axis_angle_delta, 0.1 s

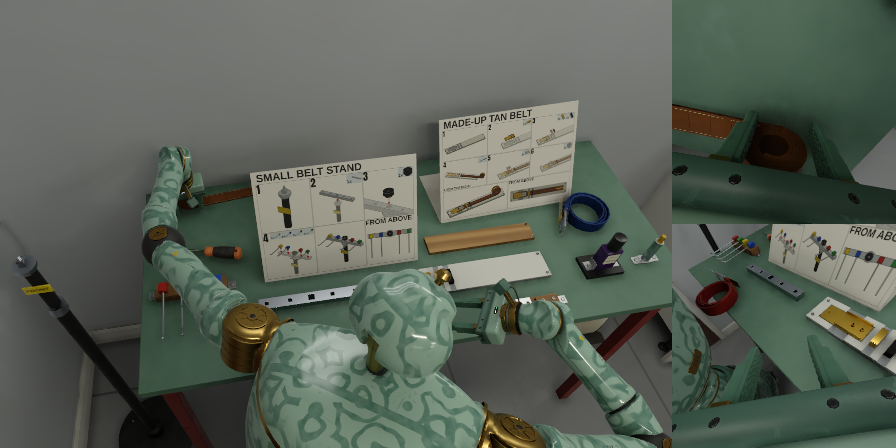R 386 -91 141, -2 85 -53, 100 2 0, 52. L 462 700 24, 8 8 -99, -68 73 0, 58. Base. Camera -253 -62 1188, 57 24 -79, 42 -91 3

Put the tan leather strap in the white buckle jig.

right position: 0.0 0.0 0.0
left position: 0.0 0.0 -0.1; gripper: 8.0
base: 0.0 0.0 0.0
